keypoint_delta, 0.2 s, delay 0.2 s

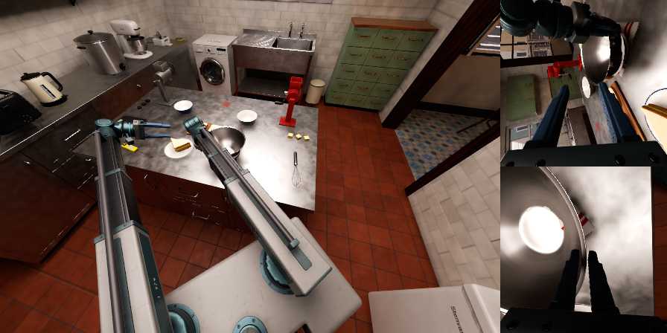R -223 690 633, 10 98 16, -55 19 -82, 14. L -409 538 655, 88 34 34, -29 94 -18, 44. Camera 795, 0 78 63, 100 0 0

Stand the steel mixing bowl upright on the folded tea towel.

R499501499519493527485506475 L500500500500500500500500500
